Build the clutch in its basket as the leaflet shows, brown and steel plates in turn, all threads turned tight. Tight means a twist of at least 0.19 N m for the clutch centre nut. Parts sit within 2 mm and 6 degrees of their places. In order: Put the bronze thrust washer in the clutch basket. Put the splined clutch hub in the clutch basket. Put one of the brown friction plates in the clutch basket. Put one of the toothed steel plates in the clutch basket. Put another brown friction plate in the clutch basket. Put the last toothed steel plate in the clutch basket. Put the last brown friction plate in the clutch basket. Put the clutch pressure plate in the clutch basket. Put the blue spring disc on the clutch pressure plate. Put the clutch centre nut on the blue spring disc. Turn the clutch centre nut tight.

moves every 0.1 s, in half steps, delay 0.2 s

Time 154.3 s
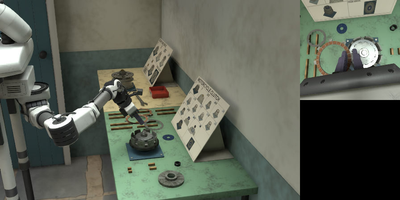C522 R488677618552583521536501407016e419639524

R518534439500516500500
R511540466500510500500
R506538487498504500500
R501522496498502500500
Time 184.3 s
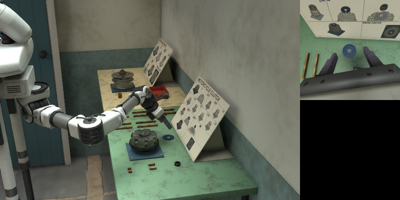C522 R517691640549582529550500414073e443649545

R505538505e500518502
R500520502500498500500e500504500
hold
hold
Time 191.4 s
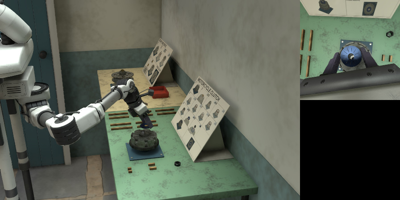C522 R493677614540589522549500413057e421639526

hold
hold
R500504500497500505500
R502508500495500509500
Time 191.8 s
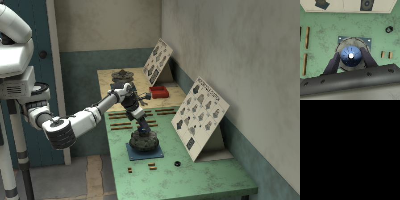C522 R491680612540589522548500412058e419641524

R502512502497500507500
R500514500
R500512500
R500508500
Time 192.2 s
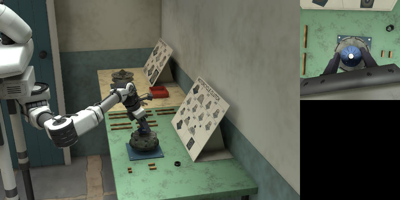C522 R491682612536591520548500412058e421640525

R500508500
R500508500
R500506500
hold
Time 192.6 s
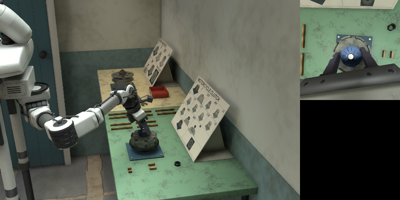C522 R491684612536591520548500412058e421642525

hold
R500502500500500500510
R500502500500500500509
hold
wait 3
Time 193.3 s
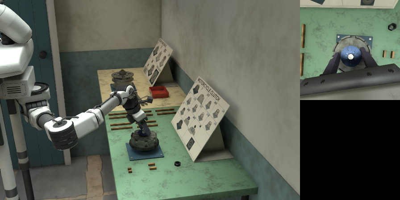C522 R491685612537591520548500412057e421642525

hold
hold
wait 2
R502484498500504500500
R501470496498510500470
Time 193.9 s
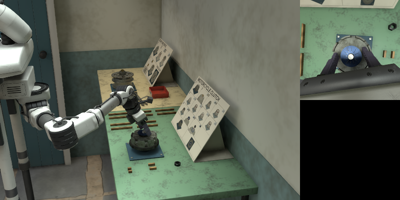C522 R491685612537591520548500412066e421642525

R503470495498522502500e507468509
R507480493500530502500e510466515
R509488491500536502500e510468515
R508492489499538504500
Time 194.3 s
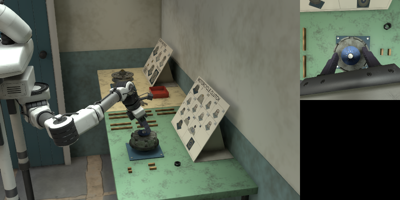C522 R492680611538591516540500408066e421638526

R510492488499538504500
R510494488500538502500
R510496488500538502500
R510498486500538502500
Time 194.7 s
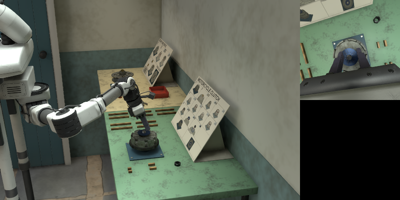C522 R494678609538592505513500401036e424632529

R508498489501538504500e515480518
R508500489501538504500e515478520
R510500488500538502500
R508500489500538502500
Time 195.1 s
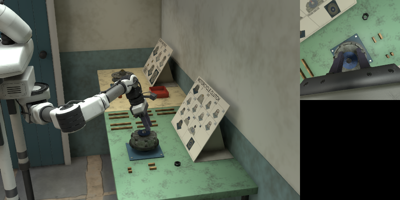C522 R496677606536593495484500401036e427629533

R508500489501538504500
R508502489501538504500
R508502489500538502500
R508502489502538502500e512490516
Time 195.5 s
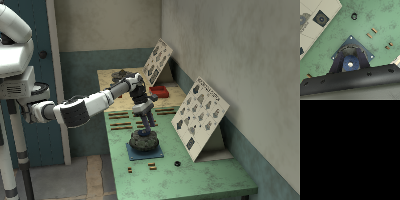C522 R498678604531594485457500410036e431626537

R508502489502538502500
R507502491502538502500
R507502491502538502500
R508504489502538502500
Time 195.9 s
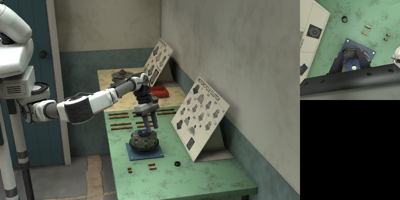C522 R500678601524595478432500426036e433624540

R509504491502538502500e512498514
R507504491502538502500e510496515
R507502493502538502500e510498513
R507504491504538501500e510502511
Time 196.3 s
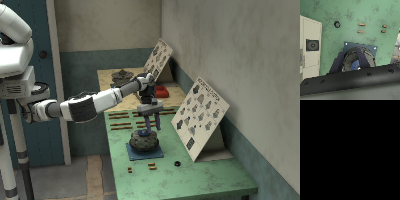C522 R502679599515595474414500449036e436625543

R507504491504538501500
R507504493502538502500
R509504493502538500500
R509504493504538499500
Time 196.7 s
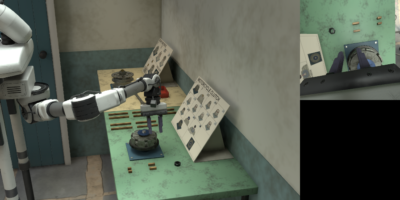C522 R503680597507596473403500476036e438625546

R507504491504538499500
R507504493502538500500e507500509
R509504493502538500500e508496511
R509504493504538499500
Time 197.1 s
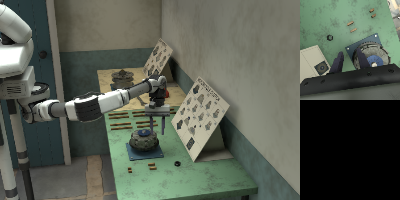C522 R505681595499597474400500505036e440627548

R507504493504538499500
R507504495504538499500
R509506495504538499500
R509506493502538498500
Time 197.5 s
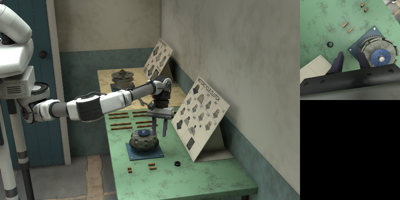C522 R507682594492597478406500534036e442627549

R509506493502538498500e500498502
R509504495502538498500e503500504
R509504495502538498500e502506502
R509506495504538497500e500504498
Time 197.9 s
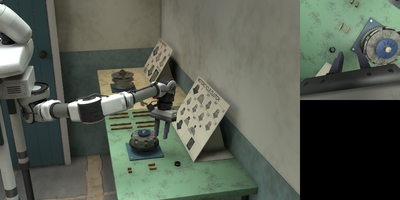C522 R509683592487598483420500560036e443629550

R509506493504538497500
R509504493502538498500
R509506493502538498500
R509506495502538498500
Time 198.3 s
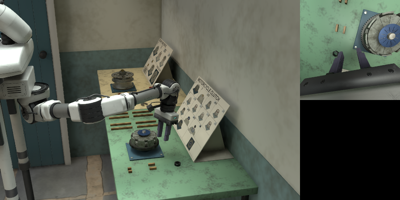C522 R511684591485598489440500580036e443630550

R511506494502538498500
R511506494502538498500
R509506495502538498500e497500496
R509506493501538496500e495494495
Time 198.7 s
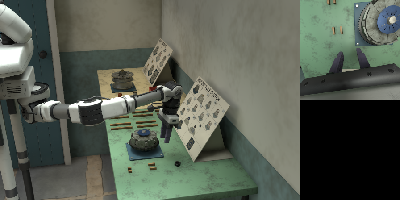C522 R513685590484599494466500594036e443631549

R511506492499538496500
R511506494500538498500
R511508494500538498500
R509508495499538496500
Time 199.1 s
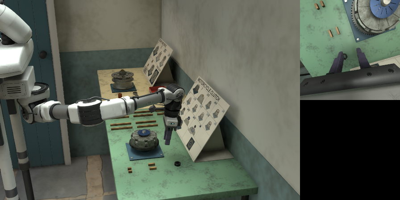C522 R515686588485599499495500600036e442631548

R509506493499538496500
R511506492500538498500
R511506492500538498500e498494498
R511508494499538496500
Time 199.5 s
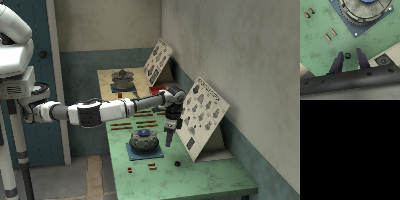C522 R517688587488599503524500597036e442633547

R511506492499538496500
R509508493500538498500
R509508493498538498500
R509508493498538498500
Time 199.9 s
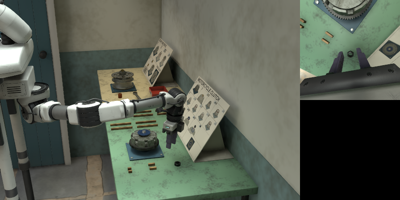C522 R520690585491599505551500586036e442632547

R511508494497538496500
R511510492497538496500e498494498
R509510493498538498500e498492500
R509508493498538498500
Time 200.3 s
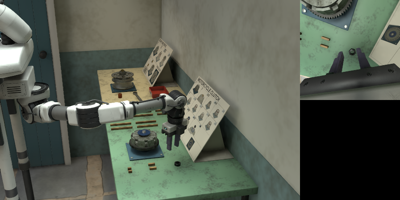C522 R522691584495600506574500568036e441633546

R509510495498538498500
R507510495498538498500
R507510495498538500500
R507512495498538500500
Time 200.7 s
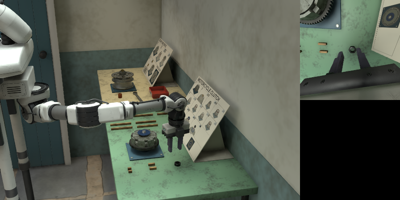C522 R524694582498600505590500543036e441632546

R507512495498538498500e500494502
R505512495498538498500
R505510495496538501500
R505514495496538501500
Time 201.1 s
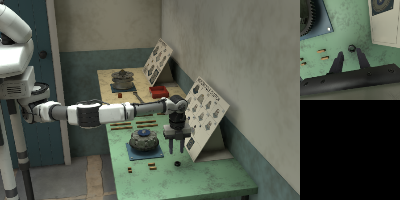C522 R525696581499600503599500515036e441632547

R503516495498536500500
R503518495498532500500
R504520497498522500500
R502524500498514500500e503502504
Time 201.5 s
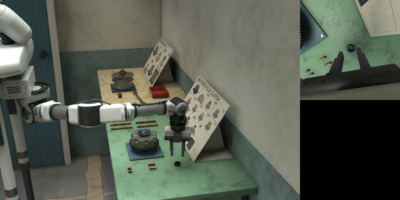C522 R526699580500600501599500487036e442633547

R500516498
hold
R500500500
hold
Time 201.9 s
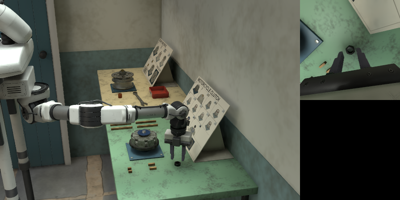C522 R527703580500600500597500475036e443634548

R500502500
R499516496502498500500
R499530494502496500500
R499532496
R500524498
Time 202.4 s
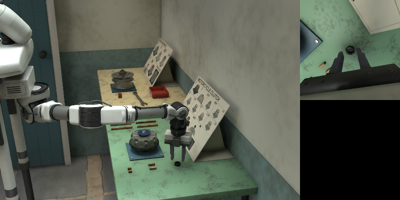C522 R527705579500600500597500476036e443635548

R500514500
R500508500
hold
hold
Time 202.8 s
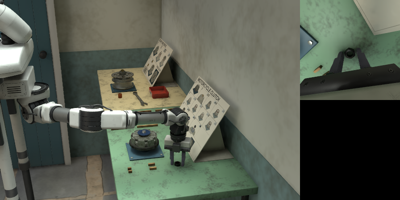C522 R526710579500600501597500477036e443638547

R500502500500500500475
hold
hold
hold
hold
